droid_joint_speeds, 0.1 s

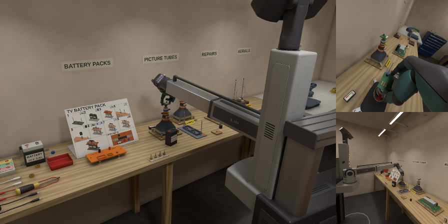R joints -17 97 317 -38 -86 101, 899 137 1036, 28 6 -96, 19 -98 0, 25, tips 15 14 122, 16 75 123, 7 33 77, -8 29 70, -17 30 61. Torso joints 630. Base. Camera -615 856 1603, 84 -41 -35, -43 -90 2

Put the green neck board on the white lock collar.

[0.00, 0.00, 0.000, 0.00, 0.00, 0.00, 0.89, 0.000, 0.000, 0.000, 0.000, 0.000, 0.000, 0.000, 0.000, 0.000, 0.000, 0.000, 0.000, 0.000, 0.000, 0.000, 0.000, 0.000, 0.000, 0.00]
